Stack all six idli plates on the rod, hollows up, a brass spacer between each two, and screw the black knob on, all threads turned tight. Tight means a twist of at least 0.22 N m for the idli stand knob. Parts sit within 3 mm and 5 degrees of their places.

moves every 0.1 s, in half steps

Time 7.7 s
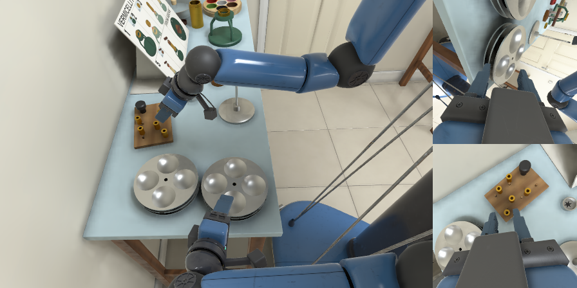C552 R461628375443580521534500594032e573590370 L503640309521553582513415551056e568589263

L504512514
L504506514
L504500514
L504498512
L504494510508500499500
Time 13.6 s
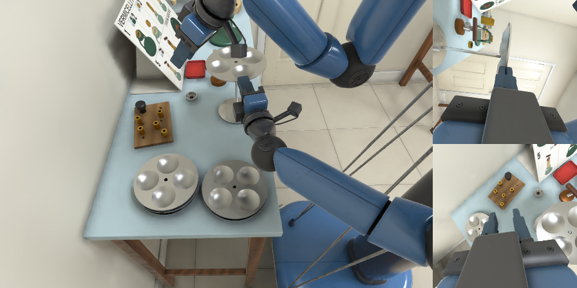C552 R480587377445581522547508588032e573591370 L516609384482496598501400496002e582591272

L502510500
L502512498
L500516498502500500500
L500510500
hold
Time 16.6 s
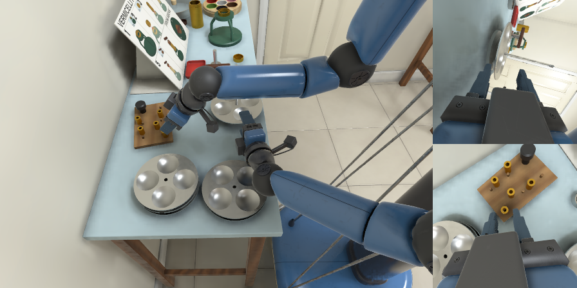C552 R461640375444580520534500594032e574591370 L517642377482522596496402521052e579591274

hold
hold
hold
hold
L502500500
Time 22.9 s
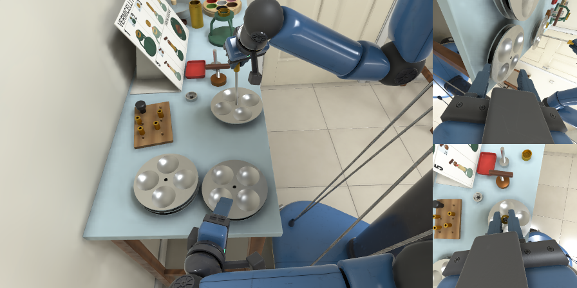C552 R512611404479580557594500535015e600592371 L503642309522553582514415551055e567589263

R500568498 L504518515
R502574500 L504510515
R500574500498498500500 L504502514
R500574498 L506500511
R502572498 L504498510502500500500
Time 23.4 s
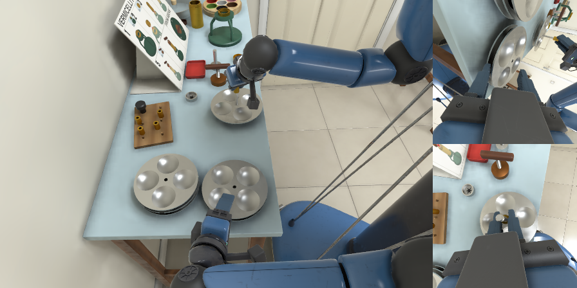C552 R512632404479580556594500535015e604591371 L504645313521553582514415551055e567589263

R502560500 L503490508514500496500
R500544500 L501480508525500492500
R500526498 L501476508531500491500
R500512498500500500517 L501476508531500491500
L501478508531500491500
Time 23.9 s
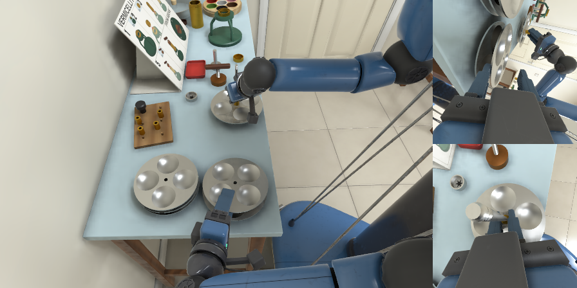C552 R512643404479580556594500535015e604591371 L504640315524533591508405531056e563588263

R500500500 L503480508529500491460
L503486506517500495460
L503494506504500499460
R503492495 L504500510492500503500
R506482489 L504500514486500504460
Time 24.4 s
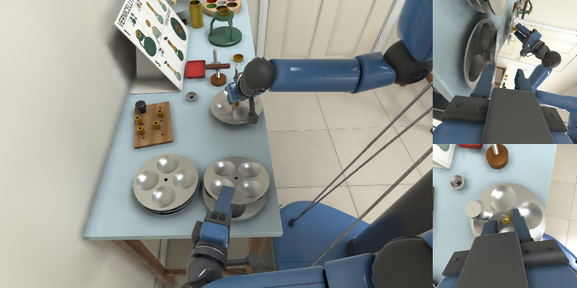C552 R512642404479580556594500535032e605591371 L505637317525521594506402521037e561587263

R510462474 L504498514485500504463
R512448464 L504500512483500505500
R510464474 L503500508485500504500
L503498506488500504500
R500498500 L501498506
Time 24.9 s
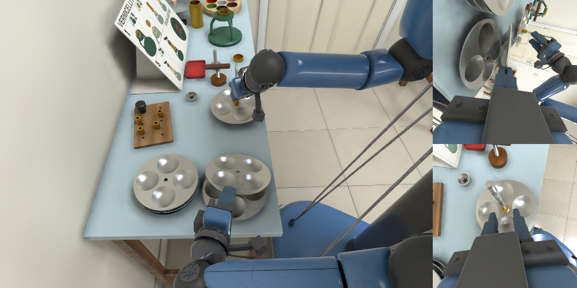C552 R515634398479580556594500535032e607591373 L506637320524536590509407535003e567589264

L501498506498500500500
L503490504
L502480502
L502484500
L500494500502500500500
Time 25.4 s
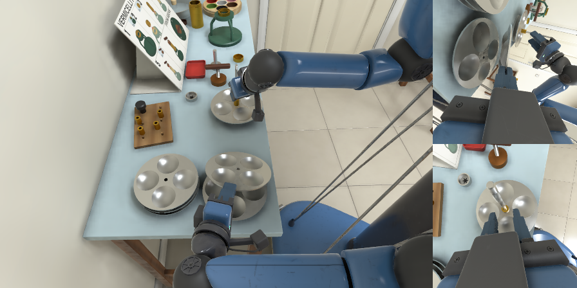C552 R515634398479580556594500535032e606591373 L506635321524537590510407536003e569589264

R500500500 L500498500
hold
hold
hold
R500478490500496500500
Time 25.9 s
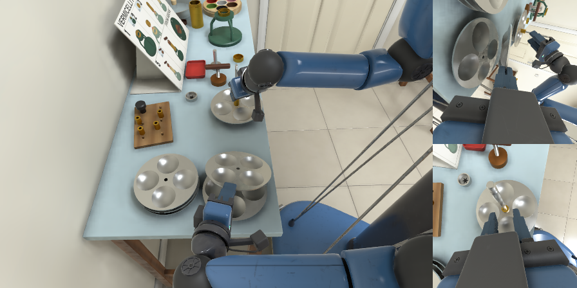C552 R515634398479580556594500535032e606591373 L506635321524537590509407536003e568589264

R499454480500492500500
R486434476498488502500
R470422476498482502500 L500496502
R451420483498480502500 L498478514504496499500
R434428494498482502500 L495458531508494497500
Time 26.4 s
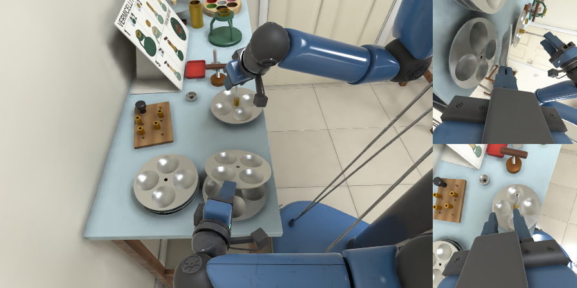C552 R508616392470580552588502548032e602591373 L506632322523536591509407535003e569590264

R424436504498482500500 L495442557514490496500
R418444509498482500500 L495432582521486495500
R415450513498482502500 L496426590529484491500
R413454516498482502500 L498424589533484491500
R412456518498480502500 L502426589533486491500
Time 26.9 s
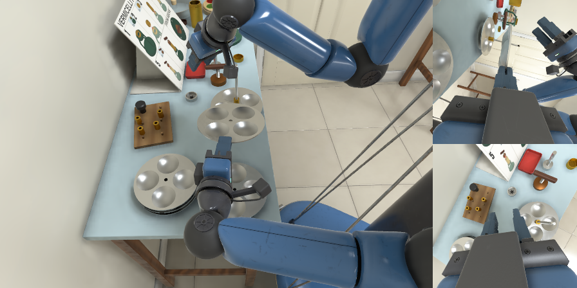C552 R485600394461581544578504562032e578591371 L504614343512515598500401515003e573590267

R416460517499478504500 L504430587529488493500
R431470515499478504500 L508438592524488496500
R451478510498480502500 L515454597518490499500
R472488504498486502500 L524476600511492502500
R490494502498490502500 L532496598503494504500
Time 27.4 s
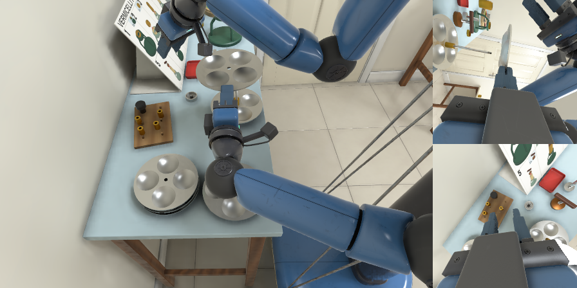C552 R468593397452581535565507575032e564588373 L507600370502496600497400496003e574590272

L531514580499496504500
L525526557499496504500
L517528534498498502500
L508524515
L503514504
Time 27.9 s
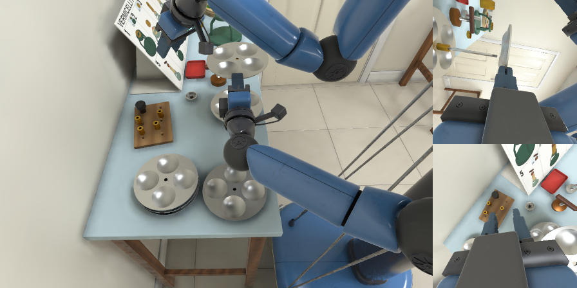C552 R468593397451581533563507577032e564588373 L512606384500497600500400497003e573589277

L502504502500498500500
hold
hold
hold
hold
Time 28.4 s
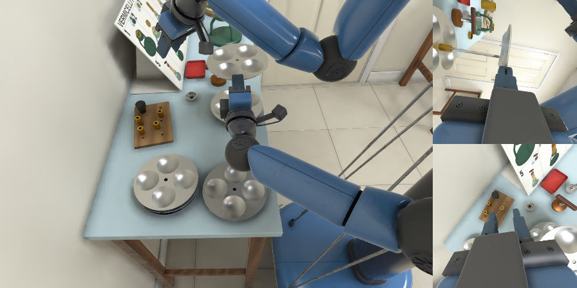C552 R468593397451580533564507577032e564588373 L513607384499497600500400497003e574590277

L496508501
L496516501502502500500
L498512500
L498508500
L500512500
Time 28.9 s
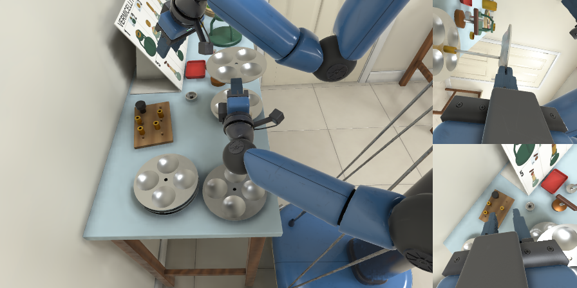C552 R468593397451581533564507577032e564588373 L512610384500497600500400497003e572589278

L502514500
L502510500
hold
L500498500
hold
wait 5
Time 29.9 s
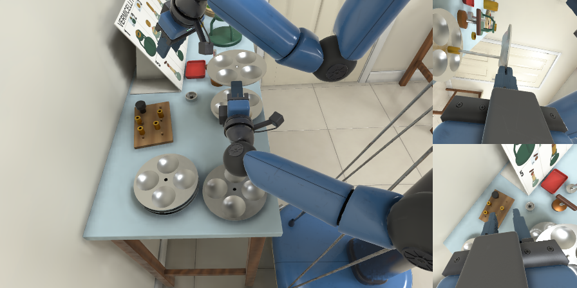C552 R468593397451580533564507577032e564588373 L512612384500497600500400497003e571589278

R498524500501500494500 L500510500498500500500
R496552501500498488500 L500524500494500501500
R490576500500496486500 L500538500490500502500
R486592500502496486500 L500546500488500500500
R482598501502494489500 L500550500488500500500
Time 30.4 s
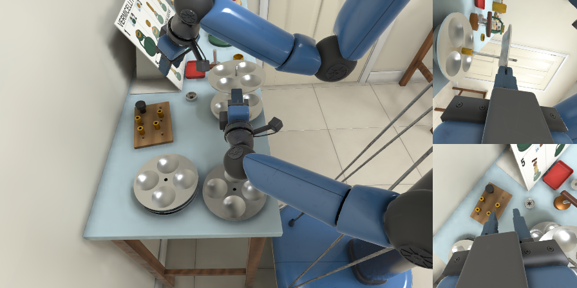C552 R466609397459585533562500578032e564588373 L512620384500504600500400504003e570588279

R478598501503490493500 L500552500488500500500
R471594498504488501500 L502552500488500500500
R465590497503488508500 L502548502488500500500
R467574495504488510500 L500540500492500501500
R470556493502488512500 L500532500496500501500
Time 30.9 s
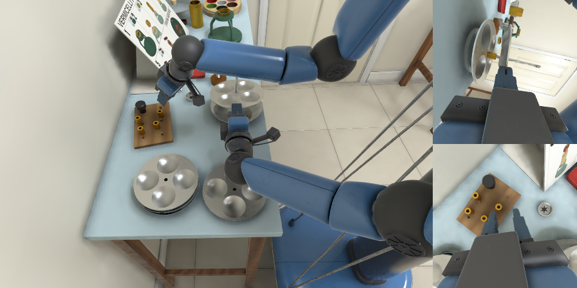C552 R459633397456584532555497583032e564588373 L512633385500515599500401515003e567587282

R479536493502490512500 L500520500
R487522496501492508500 L502510500498500500540
R493510497501496504500
R498500498 L502500500
hold
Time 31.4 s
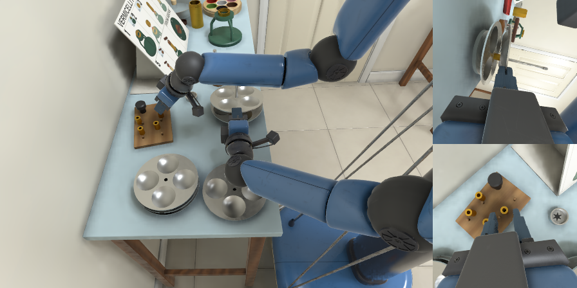C552 R454641396448580530549500587032e564588373 L512637385500517599500401517003e565586283

hold
hold
hold
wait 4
L500500500
L500500498
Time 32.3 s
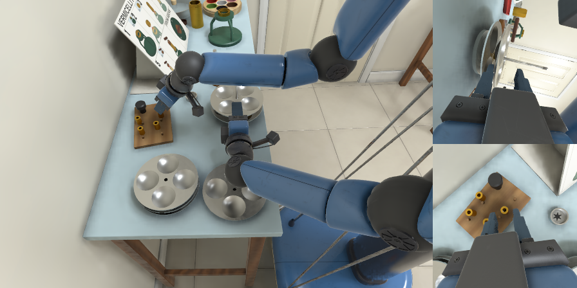C552 R454641396448580530549500587032e564588373 L512637385500516599500401516043e565586284

L499500492
L499498484
L501496467
L501494455
L499494468
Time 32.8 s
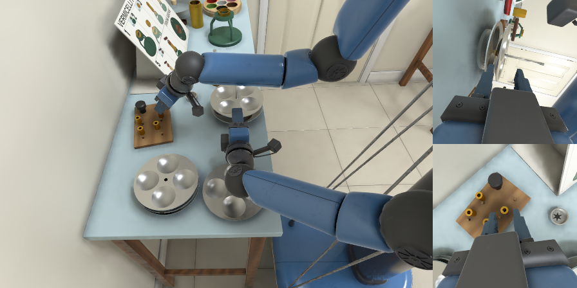C552 R454641396448580530549500587032e564588373 L512636377500517599500401517043e569588279

hold
L500500500
L500500502
hold
hold
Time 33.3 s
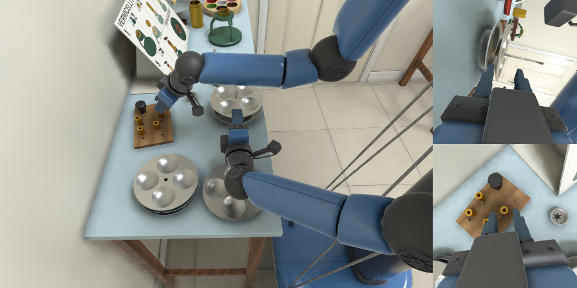C552 R454641396448580530549500587032e564588373 L512636377500516599500401516043e569588278

R488518504
R477536510
R476534512
R481524511500500500467
R491512506
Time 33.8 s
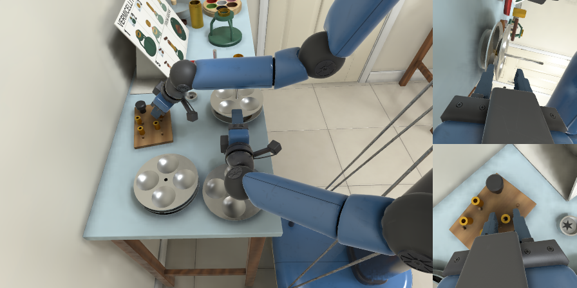C552 R449648398448580530549500587032e558586374 L512636377500516599500401516043e569588278

R498504500
hold
hold
hold
hold
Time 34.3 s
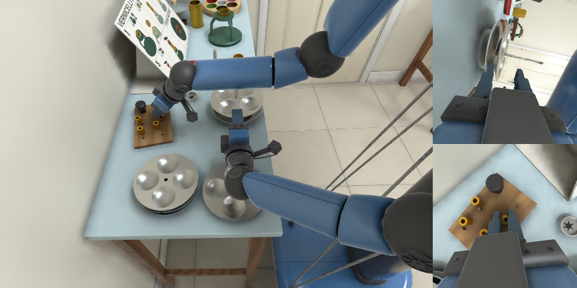C552 R449648398448580530549500587016e558586374 L512636377500516599500401516043e569588278

R500494502
R500486500
R502468500
R502452500
R502466500
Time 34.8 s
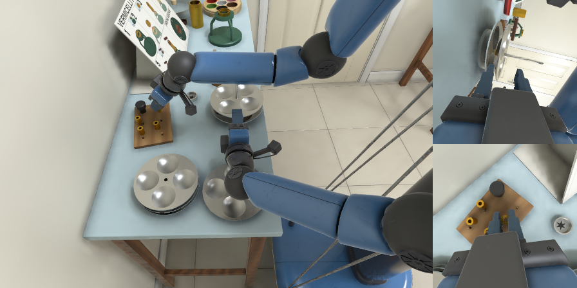C552 R449641398448580530549500587016e559587374 L512636377500516599500401516043e569588278

R500488500
hold
hold
hold
hold
R519482505500506498500 L501488478494502501500
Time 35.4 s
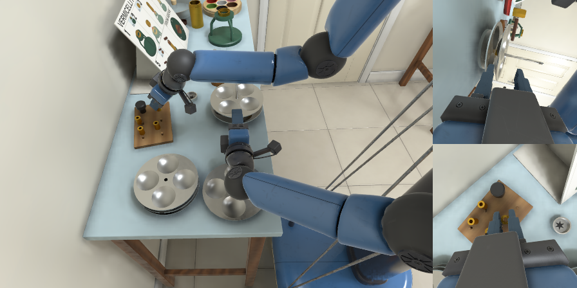C552 R449640398448580530549500587016e559587374 L512636377500516599500401516043e569588278

R540462510501514492500 L498478452488504502503
R561446513502522488500 L494476424486506502500
R575434514504528487500 L489478405486508500508
R581430516504530489500 L486484397488506500500
R581430516504532489500 L486490397488506502511
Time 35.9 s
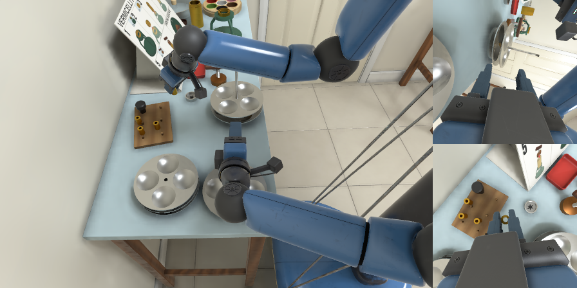C552 R466625402463583541566493575016e566589373 L510631355505529596502404528051e578591269

R583432515505532491500 L486494397488506502500
R585436513503532495500 L484496395488506500505
R588438508504532499500 L484500395488506500500
R592442504504532501500 L485506395488506502500
R597452499503532506500 L485514395486508502500
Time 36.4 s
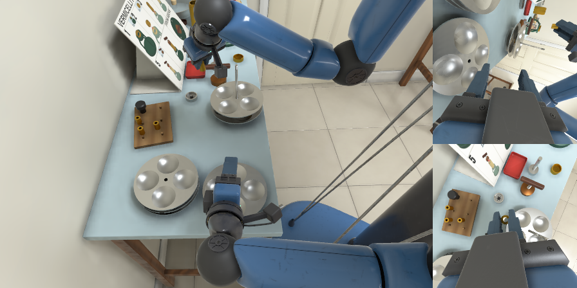C552 R490608405479583552585489552016e575591372 L506630325509540591505408540059e579591264

R597462497502530510500 L484524399484508502500
R582478495502522512500 L488536423484508502500
R566492496502514512500 L494542450486508502500
R546502497500508510500 L496538476490506500500
R528504498499504508500 L499530492492502501500
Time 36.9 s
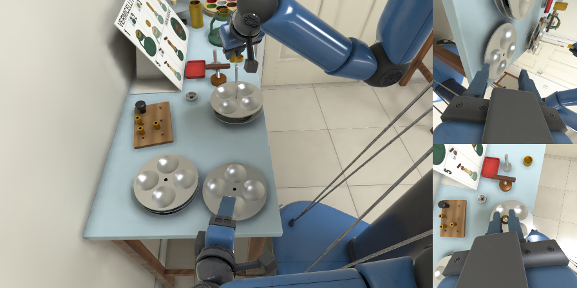C552 R510602404480580556593499536016e593592371 L504640307514551585508414550059e573590262

R514502498 L500516500
L500506500498502500500
R500500500 L500500500
hold
hold
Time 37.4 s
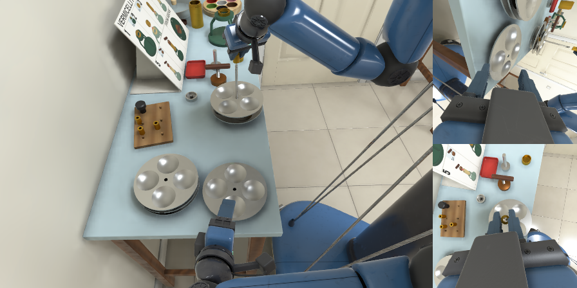C552 R512603404479580556594500535016e596592371 L504642307515553583510415552059e573590262

hold
R502508500
R502514500500502500500
R500512500
R500508500
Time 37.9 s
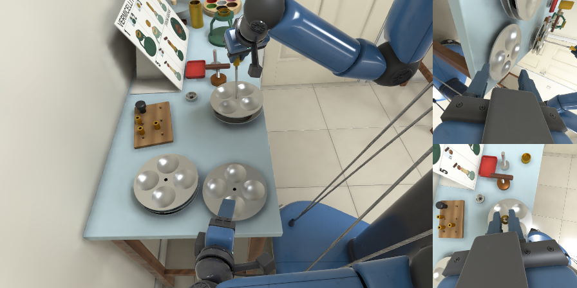C552 R512605404479580556594500534016e597592371 L504642307515553583510415552059e573590262

R500510500
R500512500
hold
hold
hold
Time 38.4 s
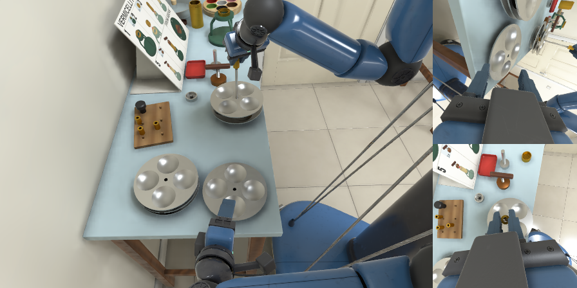C552 R512607404479580556594500534016e598592371 L504642307515553583510415552059e573590262

R500514500 L501514506
R500530500 L504530512
R502546500 L504528515
R502568500 L502518516
R499576504 L499508516
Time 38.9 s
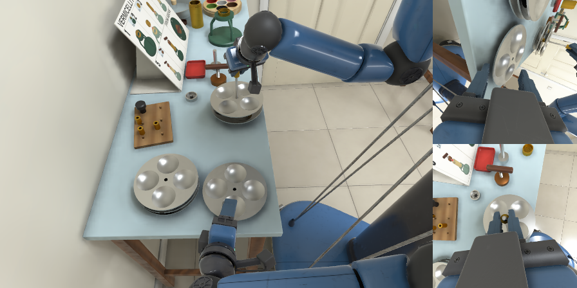C552 R512618404480580557594500534016e601591371 L505648310515553583510415552059e572590263

R498564502 L500502514
R500560500 L504500512
R500558502 L504498512502498500500
R500548502 L502492512516498498500
R498536502 L502484510529500493500
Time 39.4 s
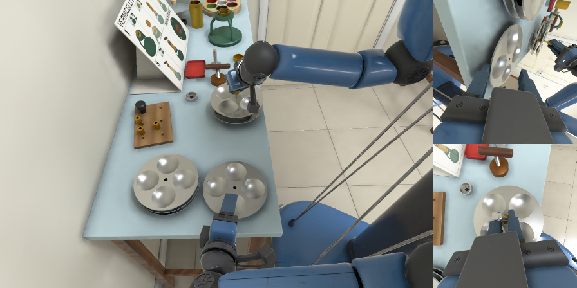C552 R512634404479580556594500534015e604591371 L506646314515546588508411545059e572590263

R498524502 L499482506535500492500
R498512502500500500517 L499482506538500494500
R500504502 L501482506536500494500
R500502502 L503484508533500493460
L501490508519500495460
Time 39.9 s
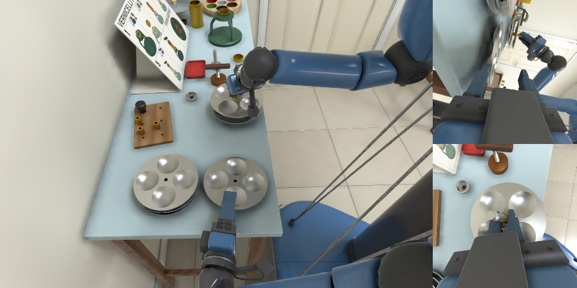C552 R512636404479580556594500534018e604591371 L506642315517514598502401514059e562587262

L502496510504500499460
R502492498 L504500512492500501500
R504482489 L504500514484500502500
R510462472 L504498512481500505500
R514446461 L504500510481500505500
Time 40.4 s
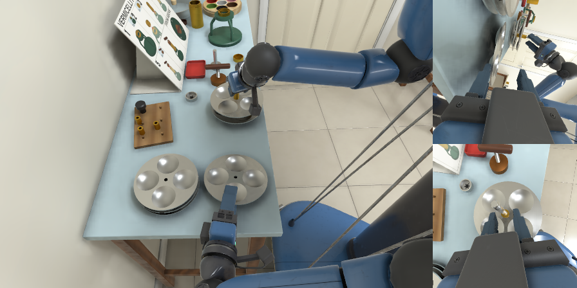C552 R514630400479580556594500535032e605591372 L506642319516526595505403525047e567589263

R510462474 L501500508482500503460
L501500508486500502460
L501500506
L501498504498500500500
L501488504
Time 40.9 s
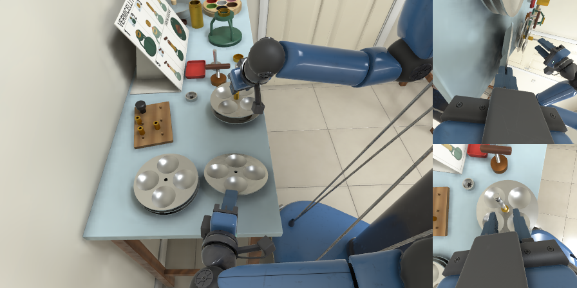C552 R514627398479580556594500534032e606591372 L507641320516534593506406534003e570590264

L501480504
L500484502
hold
hold
hold
hold
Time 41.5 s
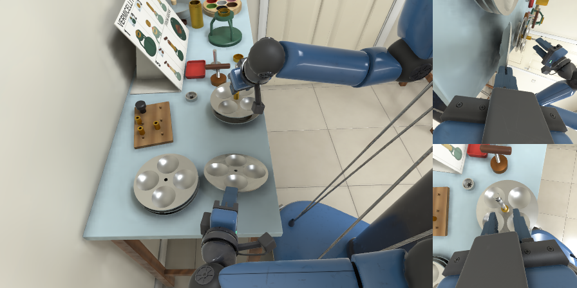C552 R514627398479580556594500534032e606591372 L507639321516534593506406534003e572590264

L500500498502500500500
hold
hold
hold
R501484480498492500500
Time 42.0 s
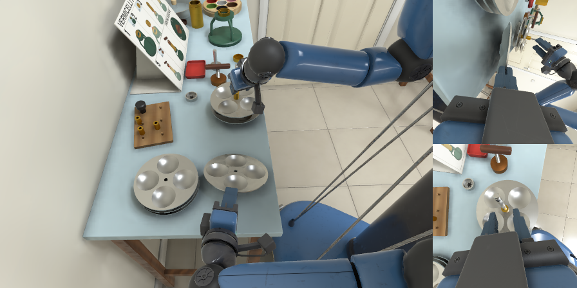C552 R514627398479580556594500535032e606591372 L507639320516534593506406533003e572590264

R496464464494484501500 L500496502
R471448468494480501500 L502478510504500497500
R438440481494480501500 L504456524508500497500
R415444497496482501500 L503440546513498494500
R402454509498486502500 L502432566521494491500
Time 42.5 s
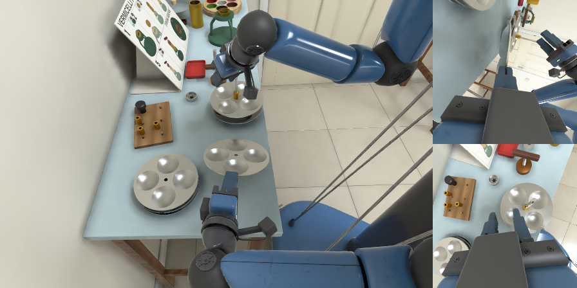C552 R500613392469582547586503551032e595592372 L507629328516526595502404526003e574590265

R399462516498488502500 L498428575524490488500
R402464520500488502500 L492428578527488490500
R402464521500490502500 L490428577527486492500
R402466523501490504500 L487430575525484492500
R402466523501490504500 L488434579521484495500
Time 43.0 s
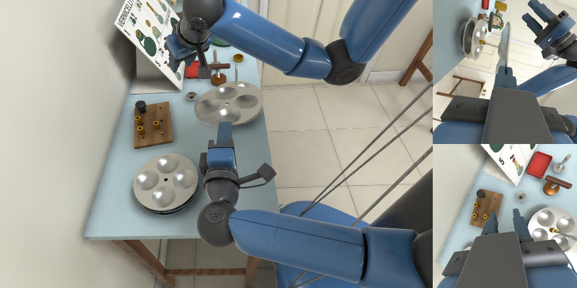C552 R472603397462582544580505560032e569590371 L504609350505503600492400503003e576591267

R406468523501490504500 L493440582520482499500
R421472523501490504500 L503454585514484502500
R440476520500490502500 L516468589509486505500
R464478514501490504500 L532484588503488508500
R481484509501492504500 L543500582499492508500
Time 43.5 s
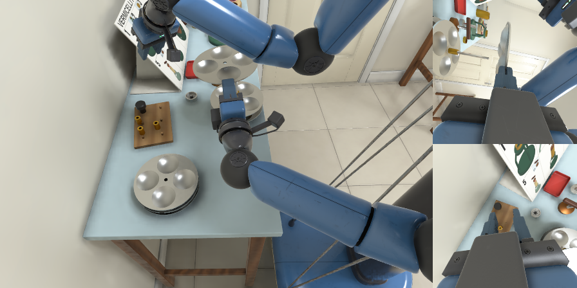C552 R454596402457581540574506567032e552584373 L508600374492494599496400493003e578591271

R494490503 L544516562497496509500
L535526543497500507500
L522530525
L510524511498500502500
L503514504
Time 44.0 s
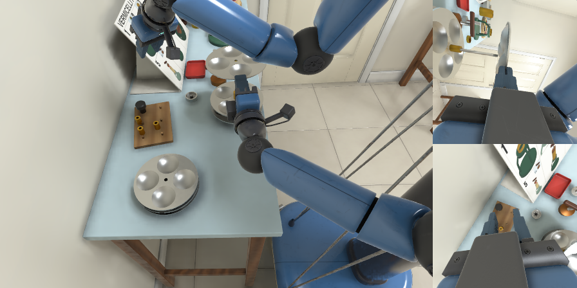C552 R454596402456580540573507568032e551583374 L514606383491496600500400496003e578591273

R500500500
hold
hold
L504506499506500501500
L504514499511500502500
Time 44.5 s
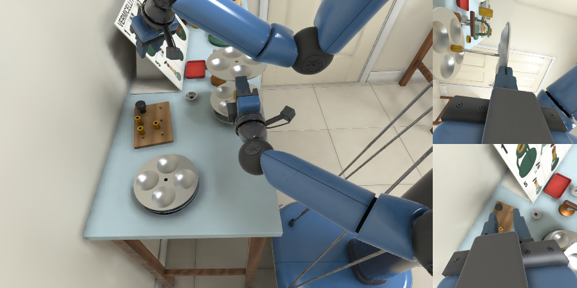C552 R454596402456580540573507568032e551583374 L515608383491493599501400493003e578591274

L500514500508500501500
L500510500
L500510500
L502514500
L502510500
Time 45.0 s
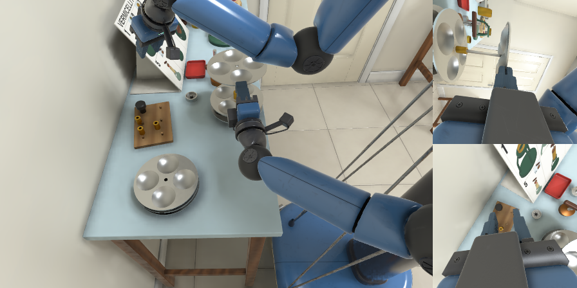C552 R454596402456580540573507568032e551583374 L515612383491491599501400491003e577590275

hold
L500498500
hold
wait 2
R505522493501498496500 L500514500
R508548485500494490500 L500530500
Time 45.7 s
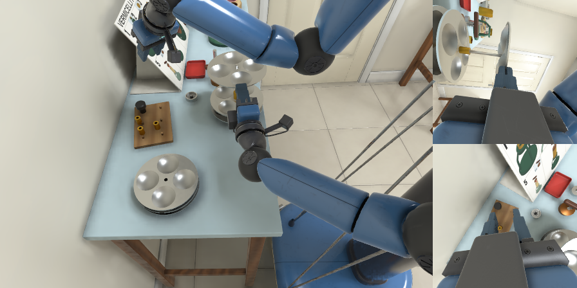C552 R454599401457581540573504568032e552584373 L515614383491491599501400491003e576590276

R508572474500492488500 L500544500500500500500
R507588468502490488500 L500556500
R505594467502486489500 L500560500496500501500
R501590465503482493500 L500556500
R498590462502480500500 L502546500
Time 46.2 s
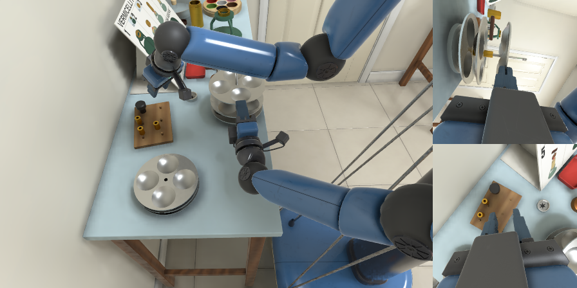C552 R455624392460584537563496577032e557586371 L515629383491492599501400492003e570588281

R491586459503480506500 L500536500
R490570463501480508500 L500522500
R491552469502482510500 L500510500500500500513
R494536475501488508500 L500504500
R495522483499492506500
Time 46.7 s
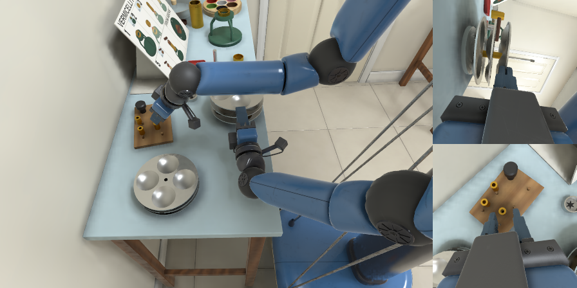C552 R453640384449580531551499586032e563588370 L515634383491493599501400493003e565586285

R497508492 L502498500
L502500500
L501500494
L501498484
L503496465
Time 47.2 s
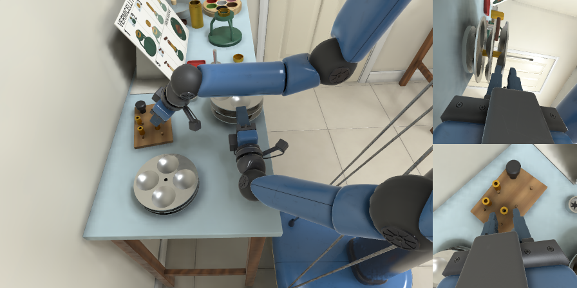C552 R453641383448580530550500587032e563588370 L515634381491492599501400492016e566586284

L505494455
L503496469
L502498489
hold
hold
